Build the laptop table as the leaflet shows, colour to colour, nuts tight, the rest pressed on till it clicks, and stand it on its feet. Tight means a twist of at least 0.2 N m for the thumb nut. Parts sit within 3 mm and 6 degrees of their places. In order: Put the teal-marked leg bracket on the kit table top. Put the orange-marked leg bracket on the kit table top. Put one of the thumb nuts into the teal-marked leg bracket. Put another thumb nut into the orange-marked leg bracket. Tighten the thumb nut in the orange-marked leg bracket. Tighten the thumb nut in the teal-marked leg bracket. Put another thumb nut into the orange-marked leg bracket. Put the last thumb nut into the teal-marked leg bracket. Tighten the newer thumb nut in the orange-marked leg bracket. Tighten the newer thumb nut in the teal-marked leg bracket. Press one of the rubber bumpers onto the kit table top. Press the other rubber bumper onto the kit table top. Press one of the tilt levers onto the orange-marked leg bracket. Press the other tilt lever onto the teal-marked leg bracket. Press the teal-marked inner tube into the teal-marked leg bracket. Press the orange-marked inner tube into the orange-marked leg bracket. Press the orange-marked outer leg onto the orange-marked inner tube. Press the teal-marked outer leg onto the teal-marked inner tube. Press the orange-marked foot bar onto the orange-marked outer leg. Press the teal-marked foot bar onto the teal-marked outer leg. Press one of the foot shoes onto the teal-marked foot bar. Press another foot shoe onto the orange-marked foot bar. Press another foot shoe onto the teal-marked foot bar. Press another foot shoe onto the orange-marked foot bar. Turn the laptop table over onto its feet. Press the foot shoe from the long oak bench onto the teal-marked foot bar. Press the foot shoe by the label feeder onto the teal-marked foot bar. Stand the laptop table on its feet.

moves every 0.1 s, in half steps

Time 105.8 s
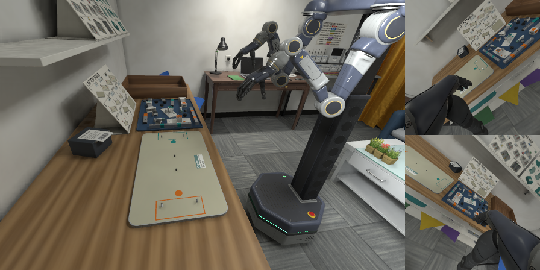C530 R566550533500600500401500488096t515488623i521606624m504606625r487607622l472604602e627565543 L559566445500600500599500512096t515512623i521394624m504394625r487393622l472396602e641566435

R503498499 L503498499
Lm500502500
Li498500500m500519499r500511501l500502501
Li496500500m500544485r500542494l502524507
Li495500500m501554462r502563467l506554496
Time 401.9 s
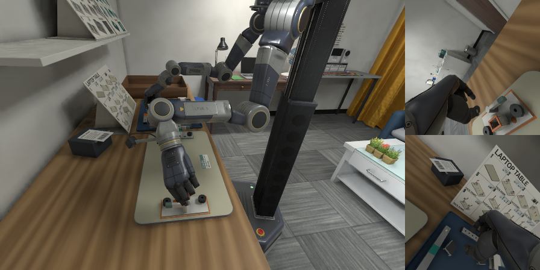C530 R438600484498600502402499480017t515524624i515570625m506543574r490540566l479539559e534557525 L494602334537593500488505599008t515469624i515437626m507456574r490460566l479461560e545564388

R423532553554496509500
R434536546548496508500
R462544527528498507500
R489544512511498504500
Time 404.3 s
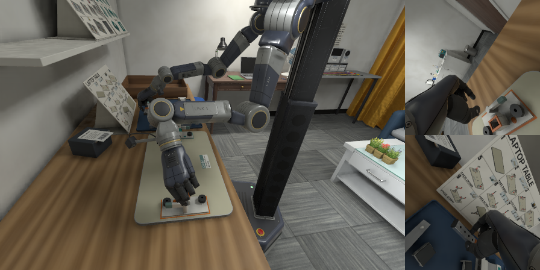C530 R426607493493597524402498480007t515531624i515562625m506544573r490540564l479539558e525551522 L494602334537593500488505599008t515469624i515437626m507456574r490460566l479461560e545564388

R535468490447508496500i502484495m500500497r500500497l501500497
R537466491447510496500m500500497r500500497
R538462489447510496500m500500497l500500498
R539462487447508496500m500500497r500500497l500500498
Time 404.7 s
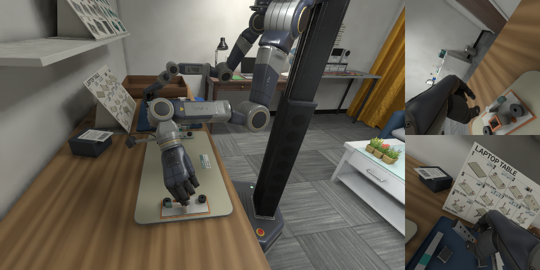C530 R434600489496599484401494489006t515531624i515562626m506544569r491540561l479539555e536558527 L494602334537593500488505599008t515469624i515437626m507456574r490460566l479461560e545564388

R540462486449508497500
R536466488451508498500m500500497r499500497l500501498
R522480494469504499500
Rm500500497r500501498
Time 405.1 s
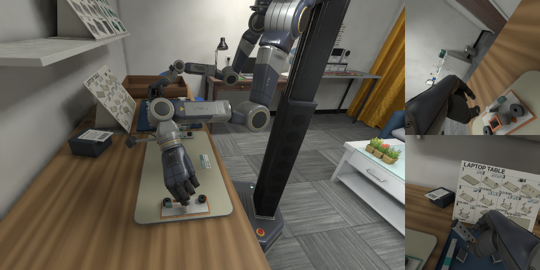C530 R441593485496588453400493496006t515531624i515562626m506544566r490540558l479540552e545562527 L494602334537593500488505599008t515469624i515437626m507456574r490460566l479461560e545564388

R503498499l500501499
hold
Rm500501499r499501499l500501499
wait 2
Rt501516495r500502499
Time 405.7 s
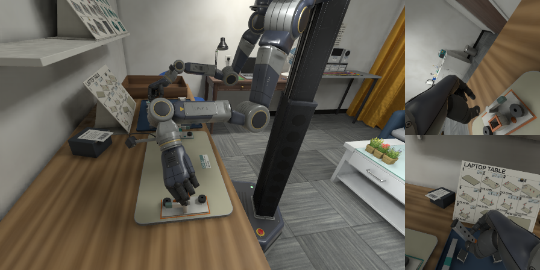C530 R441593485496588453400493496007t515531624i515562626m506545563r490541556l478541551e545562527 L494602334537593500488505599008t515469624i515437626m507456574r490460566l479461560e545564388

R503500502
hold
hold
hold
